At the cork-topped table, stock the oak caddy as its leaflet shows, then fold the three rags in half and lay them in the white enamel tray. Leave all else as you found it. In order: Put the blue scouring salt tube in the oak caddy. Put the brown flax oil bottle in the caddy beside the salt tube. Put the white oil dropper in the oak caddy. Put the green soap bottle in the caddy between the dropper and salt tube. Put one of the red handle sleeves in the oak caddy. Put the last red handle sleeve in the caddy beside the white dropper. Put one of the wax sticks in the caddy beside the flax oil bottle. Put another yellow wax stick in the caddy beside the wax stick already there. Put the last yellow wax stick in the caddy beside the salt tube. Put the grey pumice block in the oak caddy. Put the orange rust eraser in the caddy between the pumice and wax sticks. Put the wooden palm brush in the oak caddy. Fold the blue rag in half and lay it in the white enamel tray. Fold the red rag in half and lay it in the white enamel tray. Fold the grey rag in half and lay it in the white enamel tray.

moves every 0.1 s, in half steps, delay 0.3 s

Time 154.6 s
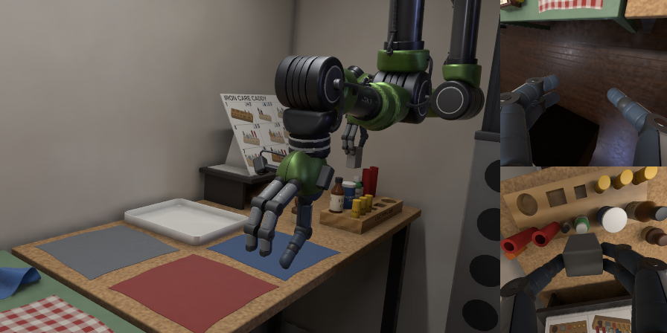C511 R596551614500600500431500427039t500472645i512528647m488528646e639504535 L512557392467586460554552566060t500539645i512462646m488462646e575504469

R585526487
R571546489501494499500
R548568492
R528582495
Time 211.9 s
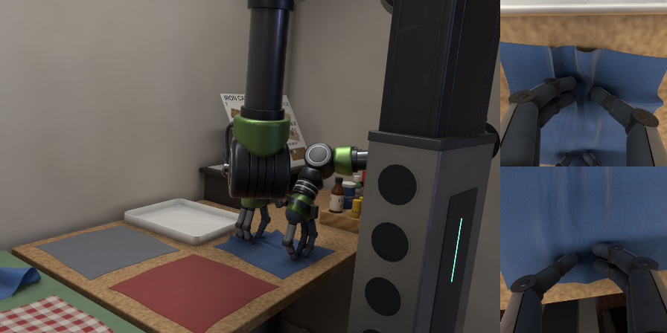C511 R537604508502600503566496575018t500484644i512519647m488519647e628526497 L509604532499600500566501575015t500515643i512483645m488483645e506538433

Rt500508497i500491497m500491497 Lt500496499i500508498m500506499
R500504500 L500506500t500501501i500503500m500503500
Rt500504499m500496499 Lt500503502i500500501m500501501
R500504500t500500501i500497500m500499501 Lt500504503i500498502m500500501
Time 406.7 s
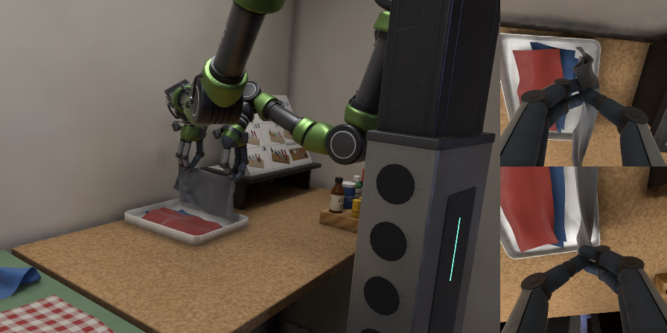C511 R492570562502600503561496579000t500497641i512503643m488506645e568535522 L457571589492599507561500580000t500506642i512494645m488493645e483513490

R485520476506500497500 L486518477506500497500
R483518474506500497500 L485516476506500497500
R483516474504500496500 L483516474504500496500
R483514474506500497500 L483516474504500496500
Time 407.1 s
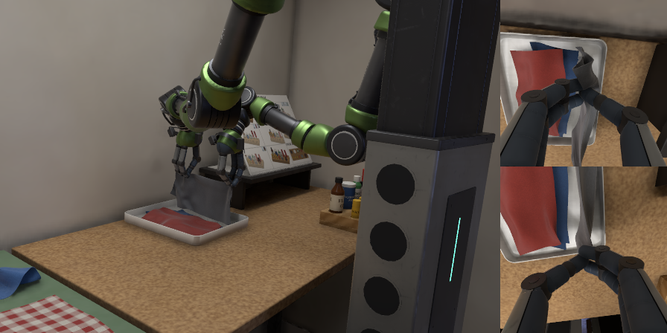C511 R490574559504600506561493579000t500497641i512503643m488506645e568535521 L455574586494599509560496580000t500506642i512494645m488493645e482515487

R483514474506500497500 L483514474504500496500
R483514474506500497500 L483516474506500497500
R482514473504500496500 L486516474504500496500
R483514474504500496500 L485514476506500497500t500486493
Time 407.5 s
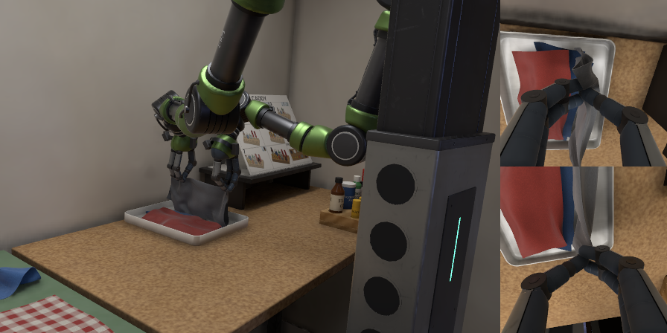C511 R487577556506599509561489579000t500497641i512503643m488506645e567535520 L452577582496599512560493579000t500506642i512494645m488493645e481518484

R485512476 L485512479504500496500
R487510482504500499500 L487510482
R492506486 L492508486503500497500
R494504491 L496504490
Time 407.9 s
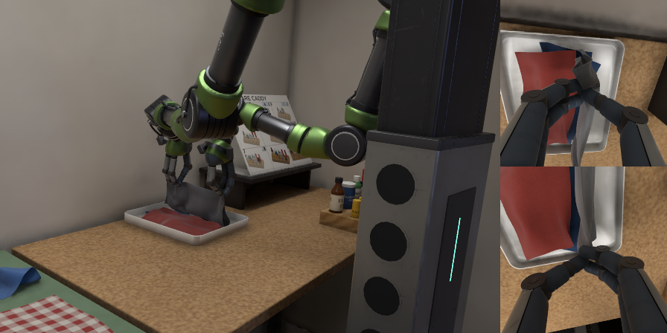C511 R484579552509599511560486578000t500497641i512503643m488506645e566535519 L450580579498599515560490579000t500506642i512494645m488493645e481520480

R497502494
hold
hold
hold
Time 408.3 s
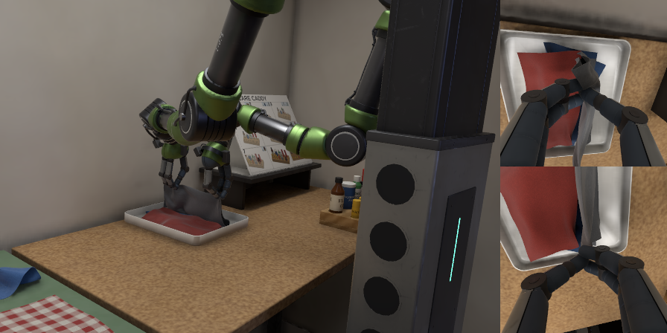C511 R483580550509599512560485578000t500497641i512503643m488506645e565535518 L448581577499599516560488579000t500505642i512494645m488493645e480520479

hold
hold
hold
R503498500
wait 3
R501500496501500499500 L500500497
R499502493 L499502496
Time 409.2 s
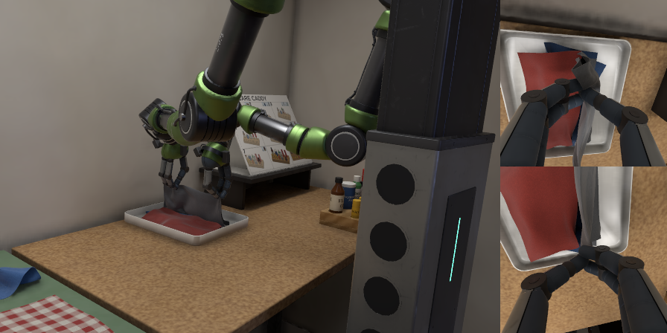C511 R483580550509599512560485578000t500497641i512503643m488506645e565535518 L449581577499599516560488579000t500505642i512494645m488493645e480520479

R496504490 L496504490
R492506486501500499500 L492506486503500500500
R487508482 L487508479504500499500
R485510476503500497500 L485510476
R483512474503500497500 L482512473503500497500
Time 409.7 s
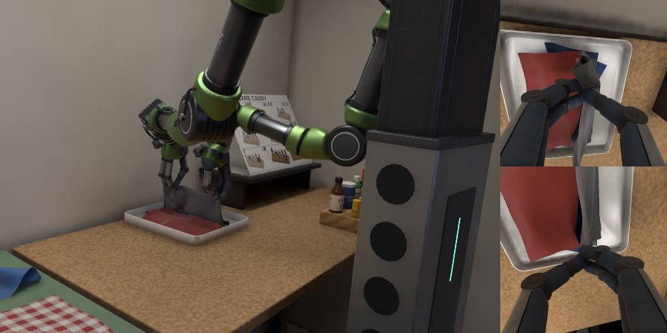C511 R483581549510599513560484578000t500497641i512503643m488506645e565535518 L448582576499599516560488579000t500505642i512494645m488493645e480521478

R482512473503500497500 L480512472503500497500
R482514473503500497500 L480512472504500496500
R483514474 L480512472
R483514474504500499500 L480512472503500497500
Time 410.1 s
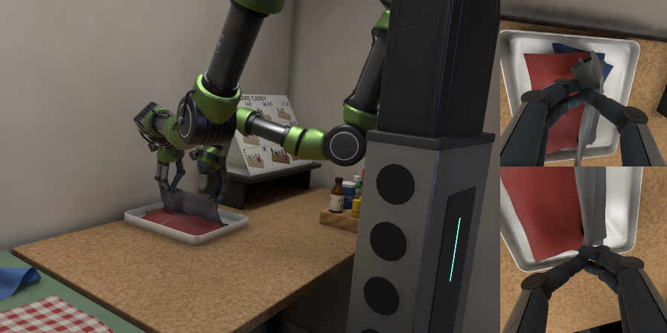C511 R480583546511598514560482578000t500497641i512503643m488506645e563535518 L445583573500598518560486579000t500505642i512494645m488493645e479522475

R483514474 L480512472504500499500
R483514472 L480512472506500497500
R482512473501500499500 L483514472
R485512476 L483512474503500497500
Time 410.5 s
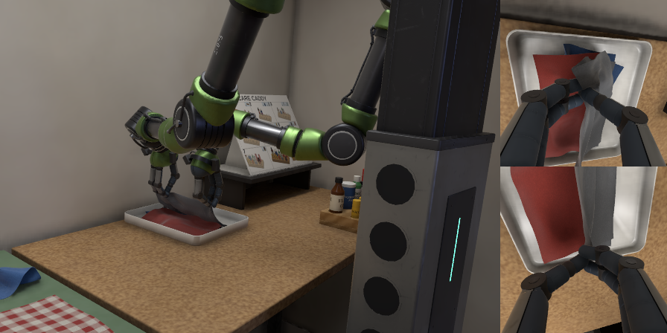C511 R477585542513598516560480578000t500497641i512503643m488506645e562534517 L442586568502598520560483578000t500505642i512494645m488493645e479524472

R487510482503498497500 L487510479
R492506486 L490506484501500499500
R496504490 L494504489
hold
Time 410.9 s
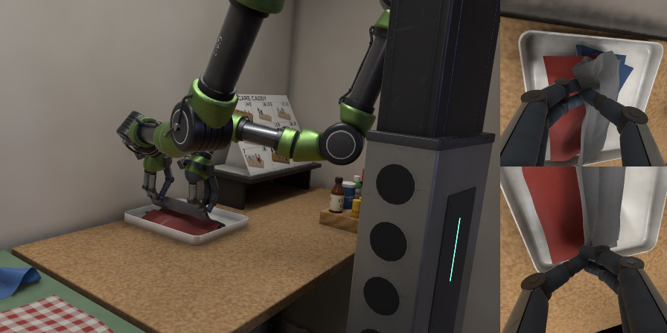C511 R474587538513598517560478577000t500497641i512503643m488506645e560534516 L439588564503597522559480578000t500505642i512494645m488493645e478525469

hold
hold
hold
R501500499 L500498497
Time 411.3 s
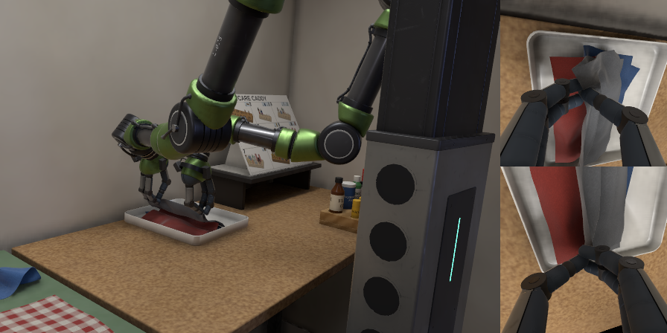C511 R473588536514597518559477578000t500497641i512503643m488506645e559534516 L438589562504597522559480578000t500505642i512494645m488493645e478525468

R500502497 L499500496501500499500
R497504494 L496502493
R496506490 L496506490503500497500
R493510487503502500500 L492510486
R490514484 L490512482504500499500
R489516483 L486516480504500499500
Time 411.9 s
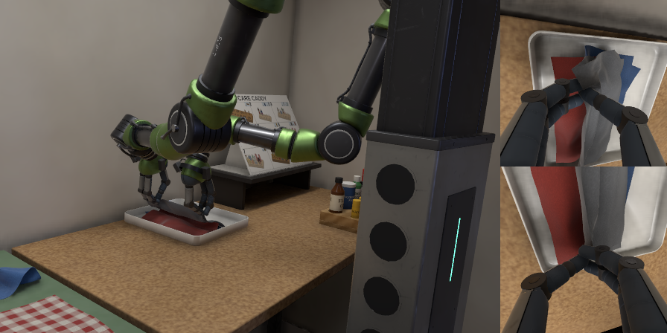C511 R473589536514597518559477578000t500497641i512503643m488506645e559534516 L437589562505597523559479578000t500505642i512494645m488493645e477525468

R489518483501500499500 L487518479506500497500
R490520484503500497500 L489520480504500496500
R493520487 L490520482504500496500
R494518489 L492518486
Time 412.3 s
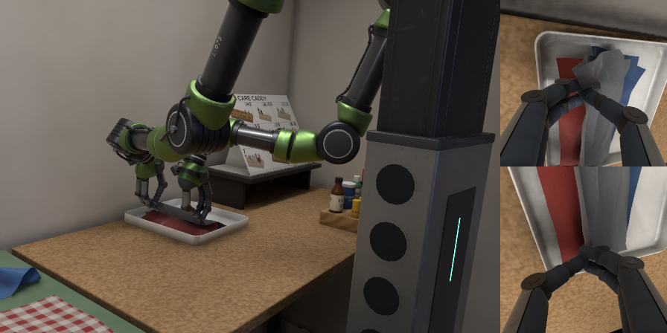C511 R471591534514597519559476577000t500497641i512503643m488506645e557533516 L435592559506597525559476577000t500505642i512494645m488493645e476525466

R496514490 L493514487503500497500
R499510493 L496510493
R499506496 L497506494
hold
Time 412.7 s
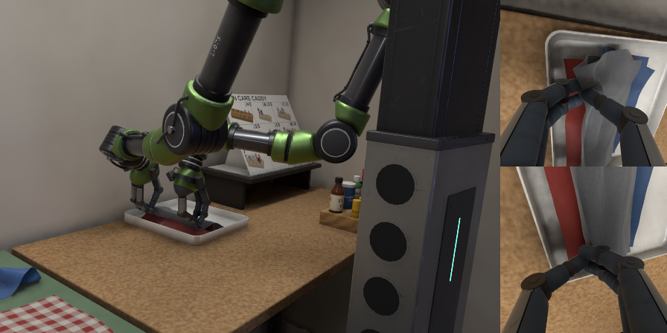C511 R470595532516597520559475577000t500497641i512503643m488506645e556533515 L433595557508596527558474577000t500505642i512494645m488493645e475525465

L500500497
hold
hold
hold
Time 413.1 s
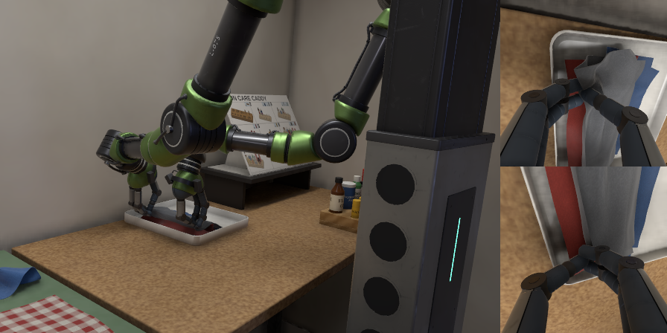C511 R469596531516597520559475577000t500497641i512503643m488506645e555533515 L433596556509596528558472577000t500505642i512494645m488493645e475525465

hold
L503498500
R504498501 L506498503
R507498504 L507498507
R510498510 L510498510
R514498514 L513496513500500503500
R517498517499500501500 L515496516
